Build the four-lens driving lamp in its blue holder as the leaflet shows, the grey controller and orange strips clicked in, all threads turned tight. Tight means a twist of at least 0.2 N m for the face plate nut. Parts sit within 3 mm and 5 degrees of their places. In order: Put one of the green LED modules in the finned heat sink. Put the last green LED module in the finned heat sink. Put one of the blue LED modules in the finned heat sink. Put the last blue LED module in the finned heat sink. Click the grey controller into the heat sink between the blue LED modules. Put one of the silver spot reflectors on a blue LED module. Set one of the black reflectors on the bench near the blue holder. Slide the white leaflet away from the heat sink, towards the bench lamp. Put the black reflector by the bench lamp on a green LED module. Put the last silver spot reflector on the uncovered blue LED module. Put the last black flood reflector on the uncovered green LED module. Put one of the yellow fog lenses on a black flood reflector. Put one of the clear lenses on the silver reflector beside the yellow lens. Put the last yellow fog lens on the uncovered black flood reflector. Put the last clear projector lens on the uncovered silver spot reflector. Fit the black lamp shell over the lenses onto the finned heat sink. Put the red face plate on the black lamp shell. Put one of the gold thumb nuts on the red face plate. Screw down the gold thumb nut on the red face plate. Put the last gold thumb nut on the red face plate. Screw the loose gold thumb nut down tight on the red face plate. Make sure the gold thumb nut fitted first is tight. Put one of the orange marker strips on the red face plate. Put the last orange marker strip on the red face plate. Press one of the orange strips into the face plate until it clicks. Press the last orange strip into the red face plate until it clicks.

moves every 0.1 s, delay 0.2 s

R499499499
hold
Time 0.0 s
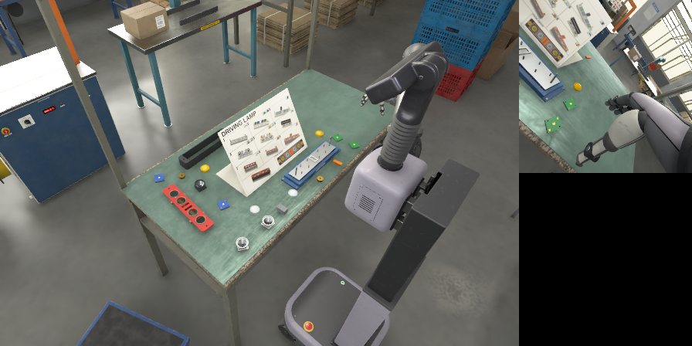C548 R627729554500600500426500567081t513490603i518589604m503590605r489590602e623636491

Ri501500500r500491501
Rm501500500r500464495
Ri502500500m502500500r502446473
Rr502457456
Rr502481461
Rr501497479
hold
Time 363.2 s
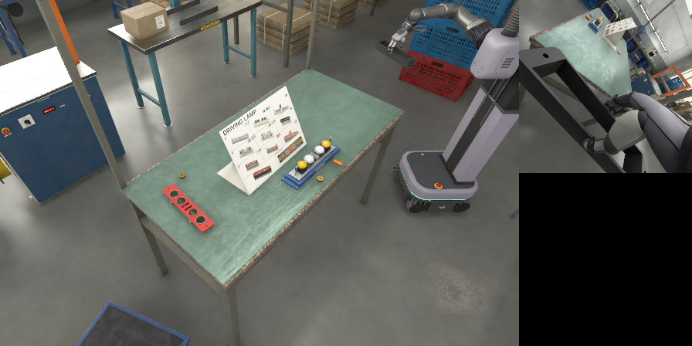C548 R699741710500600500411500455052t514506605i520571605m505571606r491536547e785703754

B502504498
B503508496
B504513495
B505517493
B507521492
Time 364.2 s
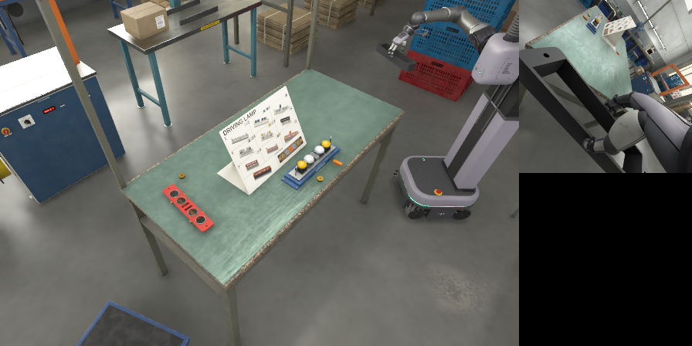C548 R697741699500600500409500459052t514506605i520571605m505571606r491536547e786703741

B515543483
B516546481
B517549480
B519552479
B520555478
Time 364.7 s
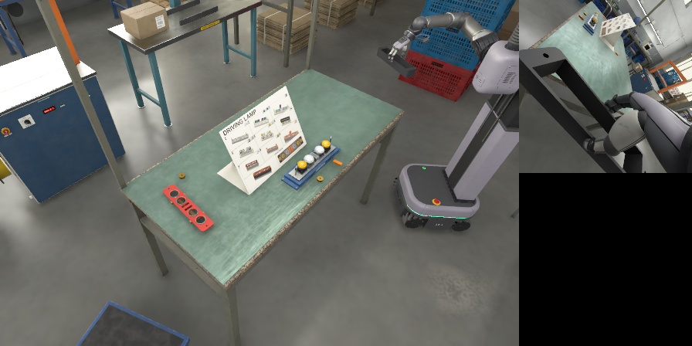C548 R693741684500600500406500465052t513506604i520571605m505571606r491536547e784703721

B520558477
B521560476
B522562475
B523564474
B524566473
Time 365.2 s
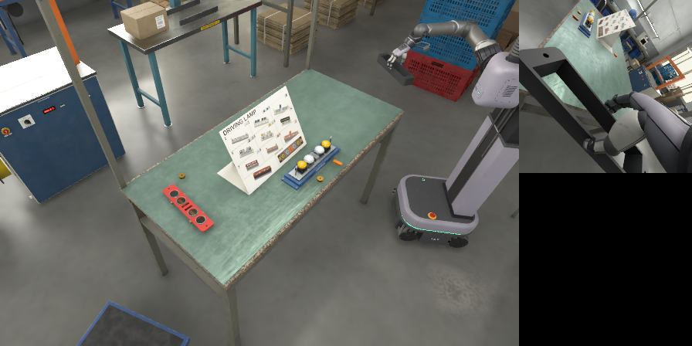C548 R687741664500600500404500473052t513506604i520571605m505571606r491536547e780703694

Rt500530495 B525568472
B525570472
B525571472
B526572471
B527573470
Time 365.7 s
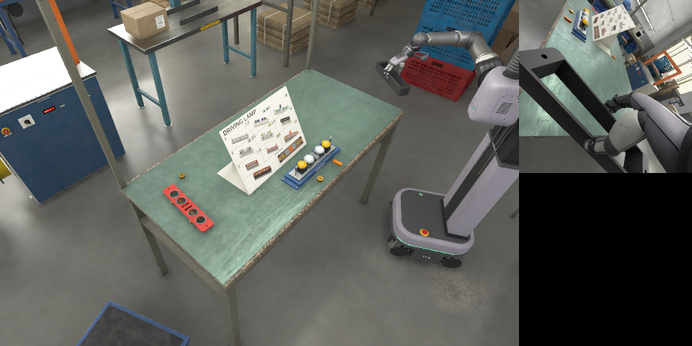C548 R676741642500600500402500482052t512506604i520570605m505571606r491536547e773703662

B527574470
B526574470
B526574470
B527574470
Rt503530495 B527574471
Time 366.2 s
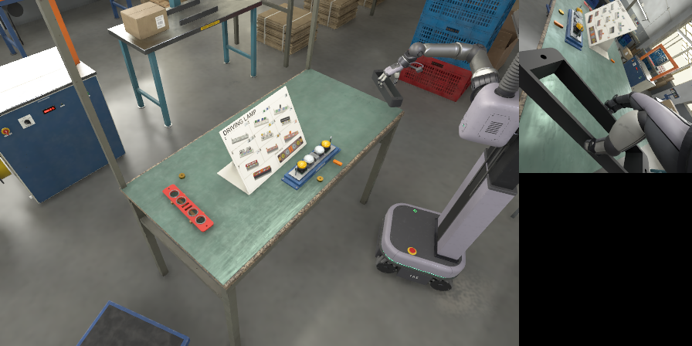C548 R663741618500600500400500493052t511506604i520570605m505571606r491536547e761703628

B527574471
B526573471
B526572470
B526571471
B525570472
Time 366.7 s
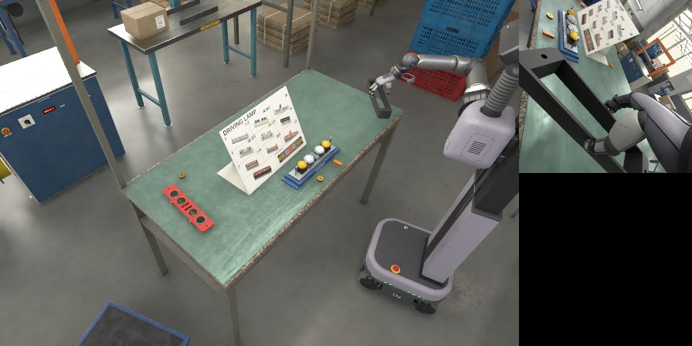C548 R647741596500600500400500504052t512506604i520570605m505571606r491536547e745703595

B524568473
B524566473
B524564474
B523562475
B521560476
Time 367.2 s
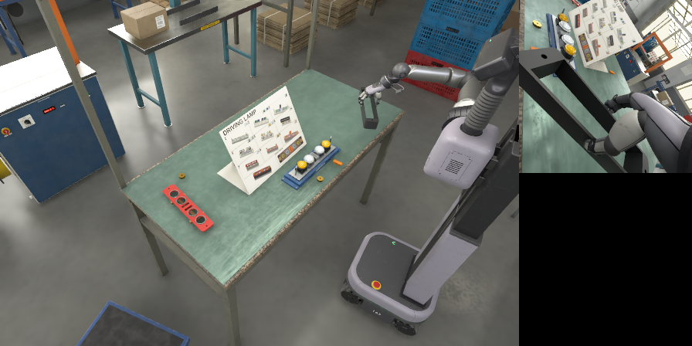C548 R630741577500600500401500514052t512506604i520570605m505571606r491536547e728703566

Rt504530495 B520558476
B519556477
B519553479
B518549481
B516546482
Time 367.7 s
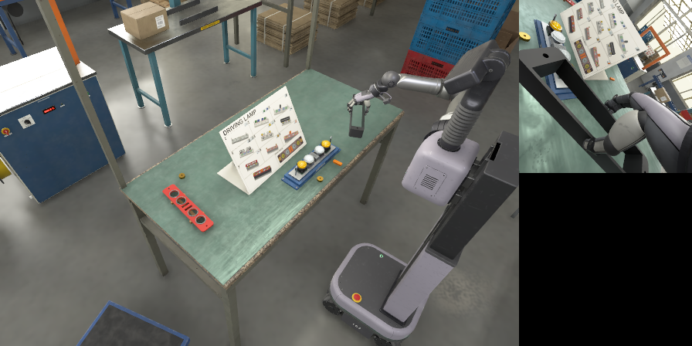C548 R614741562500600500403500523052t514506604i520570605m505570606r491536547e710703543

B515543482
B514540484
B513536486
B511532487
B510529488
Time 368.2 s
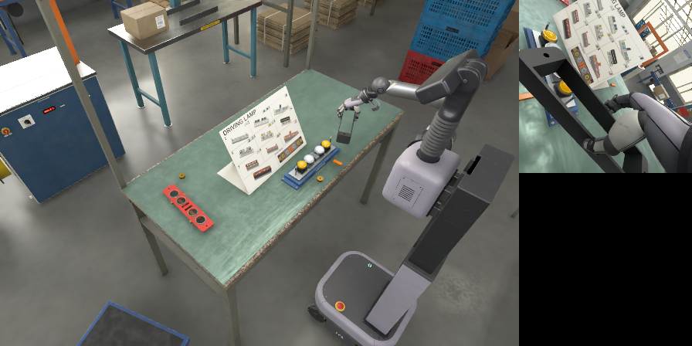C548 R601741553500600500404500529052t514506604i520570605m505570606r491536547e695703526

B508525490
Rt501530495 B507521491
B506517493
B505513495
B503509497
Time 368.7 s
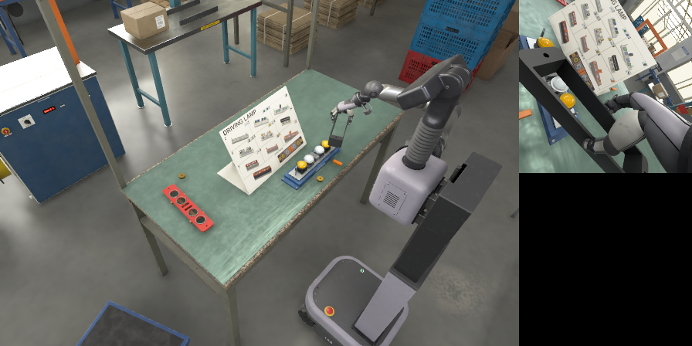C548 R593741547500600500405500532052t514506604i520570605m505570606r491536547e686703516

B501505498
hold
hold
hold
hold
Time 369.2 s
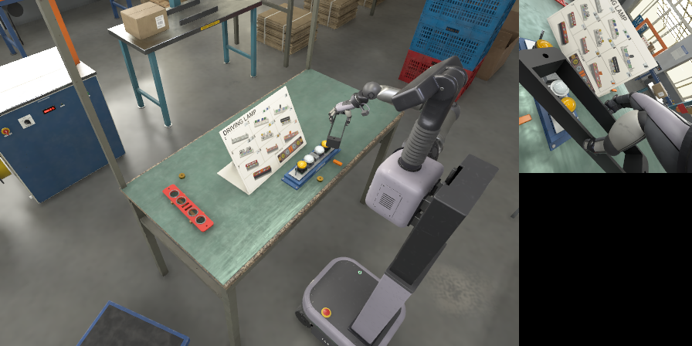C548 R592741546500600500406500533052t513506604i520570605m505570606r491536547e683703513

hold
hold
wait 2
R496499496500501500500
R491500491500503500500
R482501482500507500500
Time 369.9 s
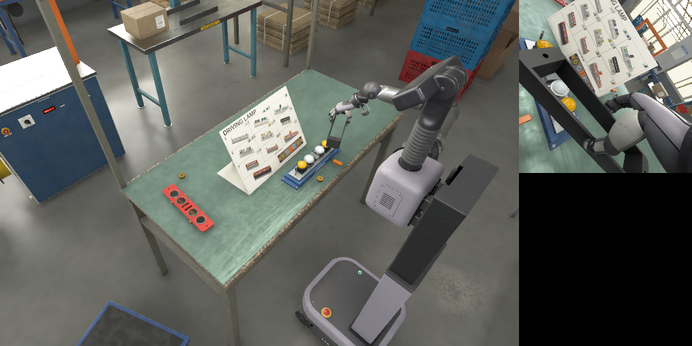C548 R592741546500600500406500533052t513506604i520570605m505570606r491536547e683703514

R473502475500511500500
R465503468500514500500
R460504463500516500500
R457504460500516500500
R457505459500517501500
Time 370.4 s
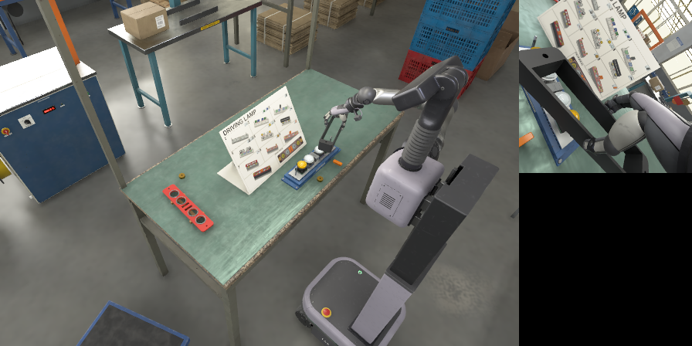C548 R584742539500600500410500544052t513506604i520570605m505570606r491536547e678695517

R460509463501515501500e442467511
R467513468502513500500
R478515478502509500500t500530495
R488513488
R495508495501502500500
